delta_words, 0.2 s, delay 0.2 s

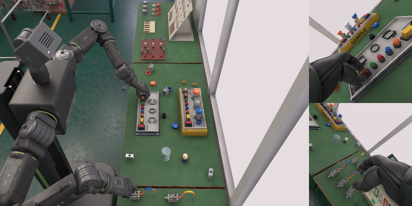R -104 899 396, 0 100 0, 97 0 24, 28, tips 12 19 104, 20 59 106, 5 60 105, -8 34 55, -18 33 50. L -58 1061 1016, 1 100 0, -100 1 7, 9, tips 12 -29 104, 19 -52 104, 6 -50 104, -8 -36 47, -18 -35 43. Base. Camera 1090, 0 74 68, 100 -1 0

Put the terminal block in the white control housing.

R right 1 tipaway 0 open 1t500500500i500500500m500500500r500500500l500500500 L down 13 away 1 ccw 1 tipleft 1 close 9t504471486i498513495m499514494r500500500l500500500 B500500500
